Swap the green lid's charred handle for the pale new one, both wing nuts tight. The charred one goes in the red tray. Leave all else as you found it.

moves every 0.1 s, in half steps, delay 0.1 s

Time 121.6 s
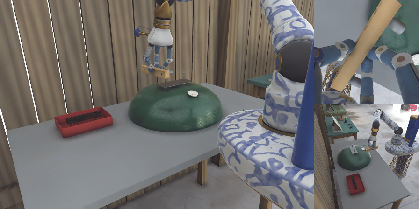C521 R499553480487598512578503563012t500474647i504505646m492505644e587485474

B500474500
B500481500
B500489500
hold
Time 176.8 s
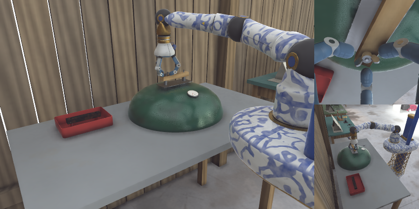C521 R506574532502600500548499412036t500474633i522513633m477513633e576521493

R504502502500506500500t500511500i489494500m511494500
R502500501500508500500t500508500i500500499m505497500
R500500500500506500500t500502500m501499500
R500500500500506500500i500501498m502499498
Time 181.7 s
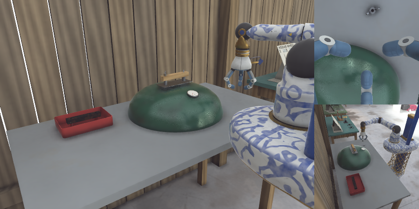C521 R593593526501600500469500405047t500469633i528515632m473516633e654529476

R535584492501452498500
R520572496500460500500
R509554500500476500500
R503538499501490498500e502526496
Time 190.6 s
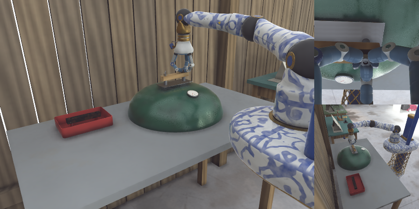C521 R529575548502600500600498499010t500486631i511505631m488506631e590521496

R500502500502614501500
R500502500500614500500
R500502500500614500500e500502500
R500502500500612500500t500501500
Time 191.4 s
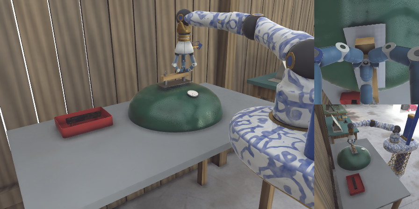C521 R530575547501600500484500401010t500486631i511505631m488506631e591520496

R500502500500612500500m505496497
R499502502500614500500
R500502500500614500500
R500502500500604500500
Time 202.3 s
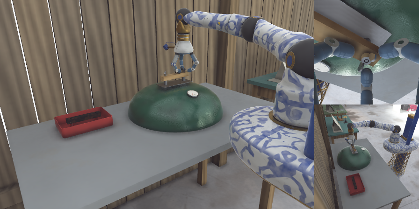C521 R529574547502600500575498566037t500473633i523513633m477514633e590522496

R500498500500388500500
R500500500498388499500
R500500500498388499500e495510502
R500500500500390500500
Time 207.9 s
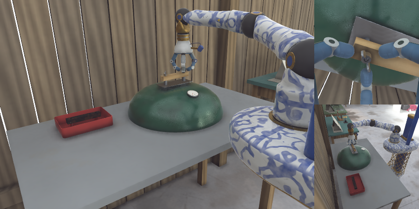C521 R529574547503600500412502452037t500473633i523513633m477513633e590518495

R502500501498390499500
R500500500500388500500
R500498500500388500500
R500498500498390499500
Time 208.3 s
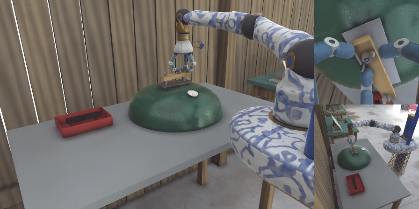C521 R529574547502600500477501403037t500473633i523513633m477513633e590519495

R500500500497390501500e499510502
R500500500497388501500
R500500500500388500500
R498500499500390500500
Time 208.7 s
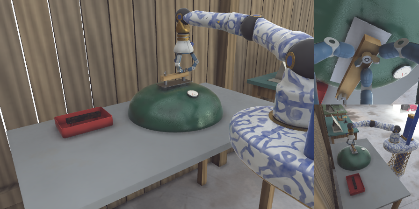C521 R529574547502600499548498412037t500473633i523513633m477513633e589521496

R501500498497390501500
R502500501497390501500
R500500500499388502500e504508502
R500500500499388502500
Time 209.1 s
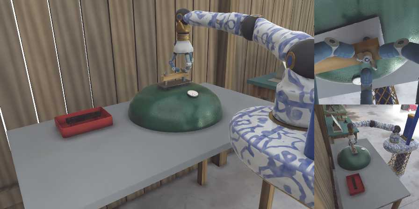C521 R529574547503600500599497488037t500473633i523513633m477513633e589521496

R500500500498390499500
R500498500498390499500
R500498500499388502500
R502500501499390502500
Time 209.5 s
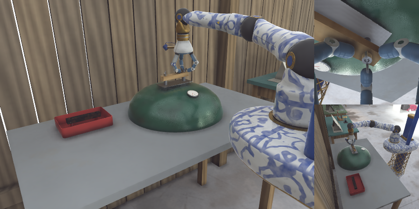C521 R529574547503600500575498566037t500473633i523513633m477513633e589521496

R500500500498390499500e497510501
R500500500498388499500
R500500500498388499500
R500500500498390499500
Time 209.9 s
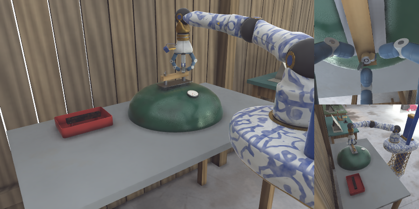C521 R529574547503600500500500600037t500474633i523513633m477513633e590522496

R500500500497396501500
R500500500499436502500
R501498498500478500500
hold
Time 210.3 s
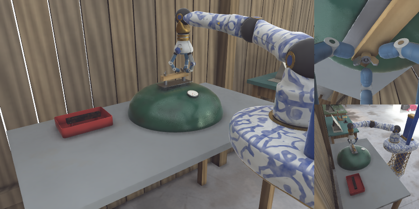C521 R529574547502600500436501577037t500474633i523513633m477513633e590522496

R500500500
Rt500503500i498499500m502499500
R498502499t500509500i493496500m507496500
Rt500512500i490494500m510494500
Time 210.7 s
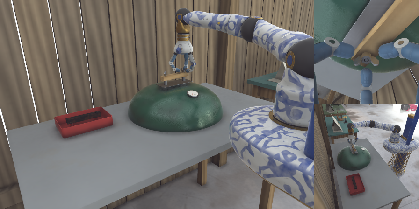C521 R529574547503600500435502576036t500474633i523513633m477513632e590522496

R499500497500502500500t500501499i498499499m502499499
R501500498500504500500t500502498i495497497m505498497
R500500500500506500500t500501500i497498500m503498500
R500500500500510500500m503498501
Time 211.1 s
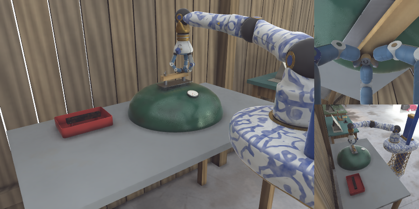C521 R529574547503600500436502577022t500481632i516509632m483509632e590522496

R500500500500526500500t500503501m503499502
R500500500500548500500t500501499i499499499m501500499
R500500500501576498500t500502498i496498497m504498497e496504500
R499500502503600499500t500503497i493497495m506496495
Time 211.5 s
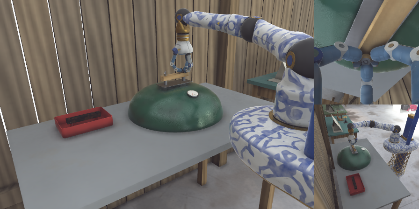C521 R529574547503600500453501588015t500485633i514507633m487508633e590522496

R499500502502610501500t500503498
R502498501502612501500t500503499i492498496m507496496
R502498501503612499500t500503499e500500500
R500498500503610499500m506496496
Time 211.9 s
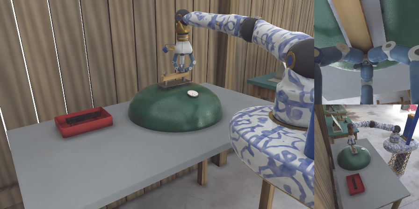C521 R529575547503600500531500595010t500487630i512504630m488508631e589522496

R500498500502612501500i494500498m506495496
R500498500502612501500t500501500i495501499m505496497
R501498498503612499500i496502499
R501498498503612499500t500500501i497502499m504496498e502502501
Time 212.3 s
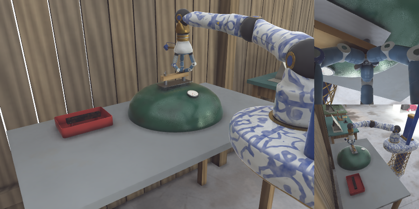C521 R529574548503600500591498540009t500488630i511503631m488508632e589521496

R501498498502612501500t500499500i497503499m503497498
R501498498502612501500t500499501i497503500m502497499
R501498498503612499500i498503500m501498499
R501500498501612498500t500499500i498503500
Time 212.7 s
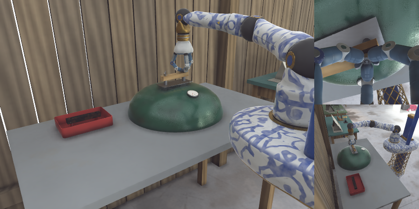C521 R529574548502600500591498458011t500487631i512504632m488508632e590521496

R501500498500612500500t500499500m501499499e500502500
R501500498502612501500i499502500
R501500498503612499500i498502499
R501498498501612498500t500501500i497501499m502499499
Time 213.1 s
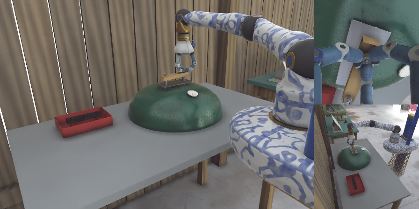C521 R529574547502600500528499404012t500486632i513504632m488507632e590521496

R499498497501612498500i496501499
R499500497503612499500m503498498e499502502
R498500499503612499500t500502499
R498498499502612501500t500501500
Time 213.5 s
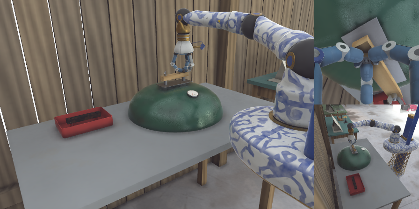C521 R530574547503600500456501410011t500486632i512504632m488507632e590520496

R496498498502612501500i497502499m502499499
R498500499502604501500
R498500499500564500500i498502500m501500500
R498498499500522500500t500500499
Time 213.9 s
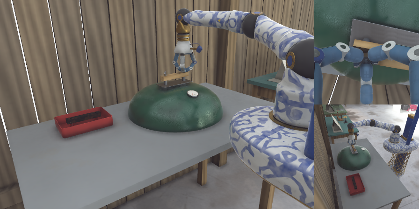C521 R529574547502600500402502482011t500486632i512504632m488507632e590518495

hold
Rt500499500
Rt500500501i499502500
R499498502500496500500t500501500i500501500m501500500
R499498502500494500500t500500499m499500500
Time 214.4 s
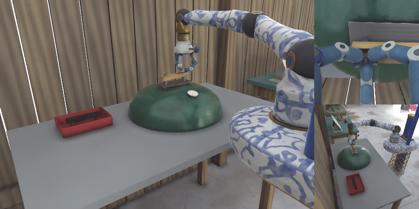C521 R529574547502600500400502492012t500485632i512504632m487507633e590518495

R497498501500494500500t500499500i501501500m499501500
R497498501500492500500t500497500i502502500m498501500
R500500500500492500500t500497500i502502500m497502500
R500500500500490500500t500494500i506505500m495503500
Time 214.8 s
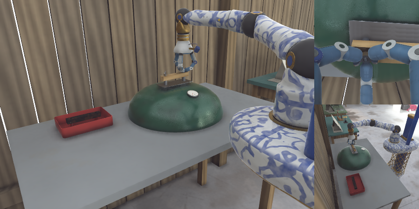C521 R529574547502600500401502487014t500484632i514503632m487507633e590518495

R500500500498474499500t500490501i510510500m491505500
R500500500498452499500t500492500
R500500500500424500500t500495500i505505500e501510503
R500498500500402500500i501502500
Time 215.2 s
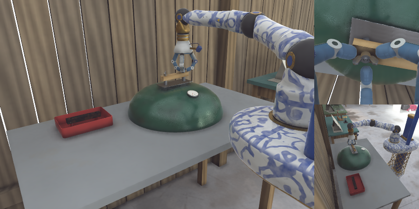C521 R529574547503600500406502467033t500475633i522512632m479512633e589518495

R500500500498392499500
R500500500497388501500
R500500500497388501500
R500498500500388500500
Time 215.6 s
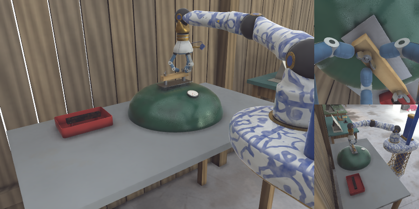C521 R529574547503600499457501410037t500474632i523514632m477513633e589519495

R500498500500390500500e504508500
R501500498497390501500
R502500501497390501500
R500500500499388502500
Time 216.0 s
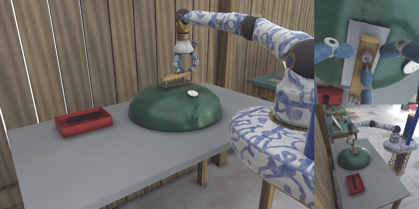C521 R529574547503600499539498408037t500474632i523514632m477513633e589521496

R500500500500388500500
R500500500500388500500
R500500500497388501500e499508502
R500498500497390501500
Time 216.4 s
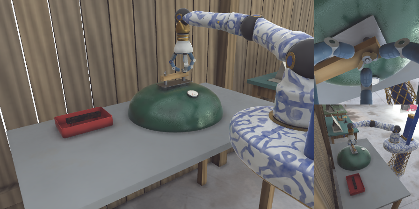C521 R529574547503600500595497468037t500474632i523514632m477513633e590521496

R500500500497390501500
R500500500500388500500
R500500500500388500500
R500498500497390501500
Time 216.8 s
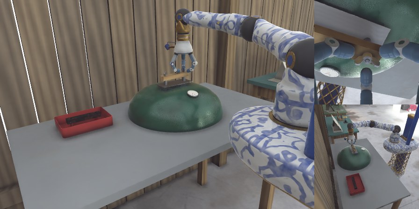C521 R529574547503600500587498550037t500474632i523514632m477513633e589521496

R500498500497390501500e500506500
R500500500498390499500
R501500498498388499500
R500500500497388501500
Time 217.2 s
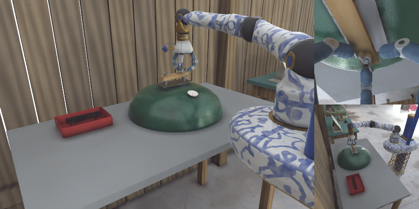C521 R529574547503600500521499598037t500474632i523514632m477513633e589522496

R502500501497390501500
R500500500498398499500e497510501
R500498500500434500500
R500500500
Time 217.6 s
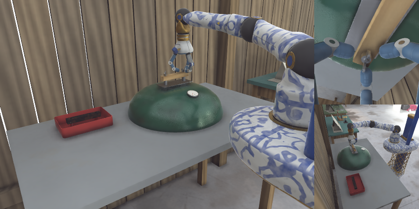C521 R529574547503600500443502582037t500474632i523514632m477513633e589523496

hold
hold
R497500501500494500500t500504500i498499500m503499500
R497502501500488500500t500509500i493496500m508496500
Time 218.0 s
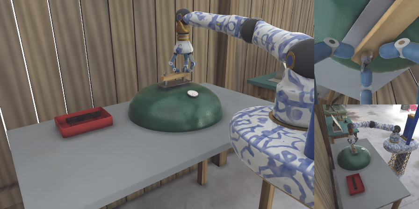C521 R529574547503600500435502576037t500474632i523514632m477513633e590523496

R499502502500494500500t500512500i490494500m511494500
R500500500500502500500t500499500i499499500m501499499
R500500500500506500500t500501499i497498498m504498497
R500500500500510500500t500501500i497498500m503498500
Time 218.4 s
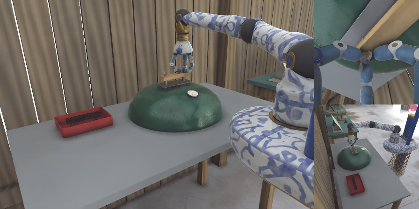C521 R529574548503600500432502573019t500483633i516510633m485509633e589523496

R500500500500526500500t500503500
R500498500500548500500t500504500
R500498500500574500500t500501499i499499499m502499499
R503500499503596499500t500503498i496498497m505496496
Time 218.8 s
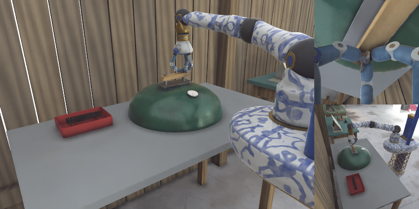C521 R529574548503600500448502586016t500483632i514508633m487508633e589523496

R503500499503604499500t500505497i494496495m507494494
R503500499502606501500
R501498498502608501500i496498498e501504503
R502498496503608499500t500504498m504495497
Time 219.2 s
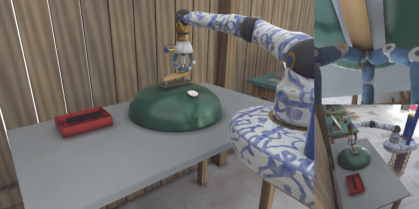C521 R529575548503600500521500598009t500486631i510505629m491508631e589522496

R502498496501606498500
R502498496502606501500t500504498i497498499m504494497
R499498497503608499500m503494497
R499498497503608499500t500503499i498498500m502494498
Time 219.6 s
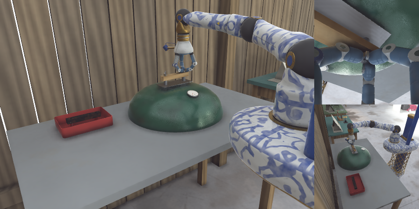C521 R530575548503600500585498552009t500486631i510506630m491509631e590522496

R499498497503606499500i498499500m501495499e502504501
R499498497502606501500t500502500i500499500m500495499
R497500496502608501500t500501499m499496499
R497500496503608499500i501500500m499496499
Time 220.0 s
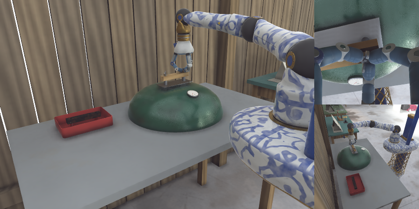C521 R530574547503600500597497474009t500486632i510506631m491509632e590522496

R496500498501606498500t500501500i501501501m498496500
R496500498500606500500t500501500
R496500498502606501500m498497500
R496500498503606499500e497502501
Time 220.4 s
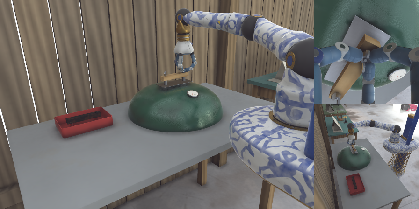C521 R529574547503600499547498412011t500485633i511506631m491509632e590520496

R496500500501608498500i501500501
R496500500501608498500t500501499m498498500
R497500501503606499500
R497500501503600499500
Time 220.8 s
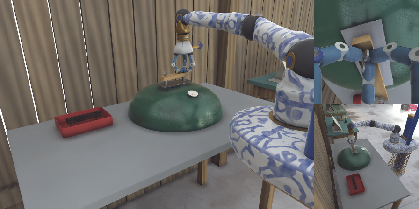C521 R529574547503600500469500405011t500485633i512507632m491509632e590520496

R497500501500562500500t500501500
R497500501500522500500
Rt500502499i500500499m499497500
hold
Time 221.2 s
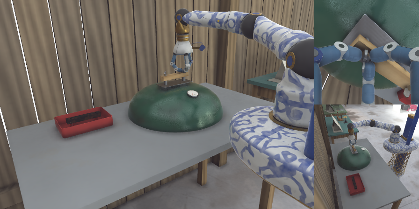C521 R529574547503600500428502431012t500484633i512507632m491509632e589519495

Rt500502499m498498500
R501498503500496500500t500499499i503502500m495500500
R503498504500494500500t500493500i508505501m490503501
R501498503500492500500t500490501i510506501m487504501
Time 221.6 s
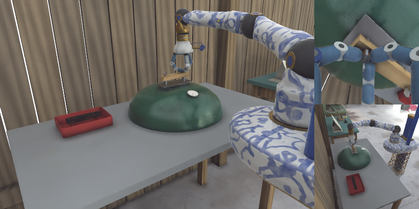C521 R529574547503600500429502430014t500484633i513507632m490509632e589519495

R501498503500492500500t500491500i509505501m488504501
R502500501500494500500m490502500
R501500498500490500500m496501500
R500500500499474502500m499500500
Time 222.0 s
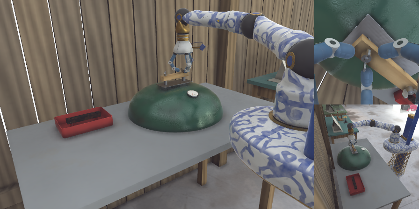C521 R529574547503600500433502426036t500474633i523513633m477513632e589519495

R500500500499452502500e500512504
R500500500498422499500m501500500
R500498500498398499500
R500498500499388502500
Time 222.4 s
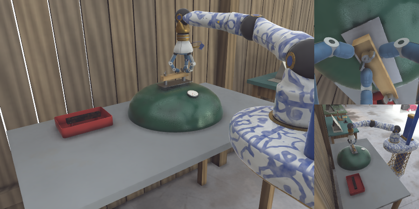C521 R529574547503600499473500404037t500473632i523513633m477513632e589520496

R500500500499392502500
R500500500500432500500
R500500500500476500500
hold
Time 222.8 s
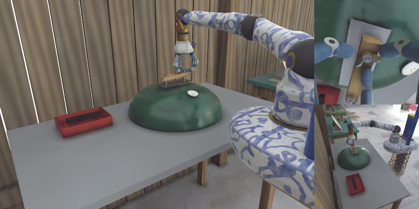C521 R529574547503600500534499406037t500473632i523513633m477513632e589520496

hold
R504500500500498500500t500503500i497499500m502499500
R506502501500496500500t500508500i492496500m507496500
Rt500511500i489494500m510494500
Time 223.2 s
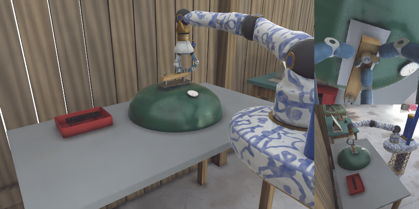C521 R529574547502600500536499407035t500475632i522513633m478513632e590520496

R502500501500504500500t500510500i489494500m510494500
R500498500500506500500t500509500i495497499m504497500
R500500500500506500500t500501500i501501499m505497500
R498500499500508500500t500499500m500500499
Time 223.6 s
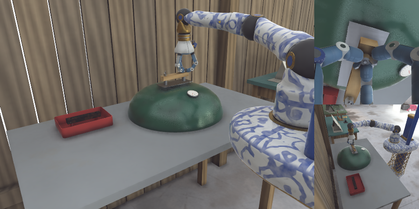C521 R530574548502600500534499406014t500487633i515508634m486508633e591520496

R500500500500510500500t500502496i489494493m509495494
R500500500500520500500t500509493i482490488m514492488
R500498500500534500500t500506496i486493492m510494493
R501498498503550499500t500505497i488497493m512493491
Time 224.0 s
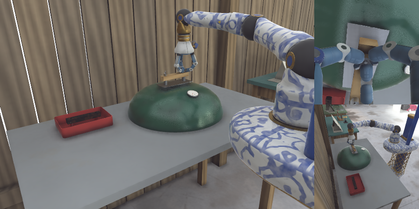C521 R530575547502600500525499403010t500488630i513504631m488507632e591520496

R501498498503564499500t500506496i489499494m514491489e504502500
R501498498500568500500t500508494i487498492m516490487
R501498498500568500500t500509493i485497491m517489485
R501498498500568500500t500508494i486498492m516489486
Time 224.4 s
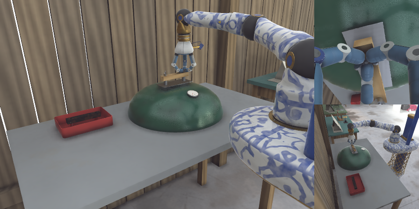C521 R530575547502600500475500403008t500488630i511502630m488508632e591520496

R500498500500568500500t500506495i488500494m513490488
R500498500502568501500m513489489
R500498500503568499500t500506496i488501495m512489489
R500498500501568498500t500507495i487501493m513488487e498502499
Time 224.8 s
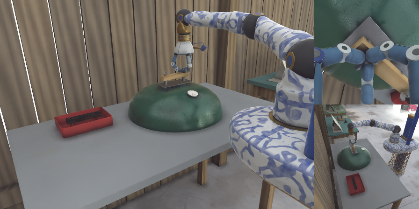C521 R530575547502600500435501424008t500488630i511502630m489508632e591519496

R500498500500568500500t500508494i485500492m515486485
R500498500500568500500t500509494i483500491m516485484
R500498500500568500500t500508494i483501491m515485484
R500498500502570501500i483502491m514484484
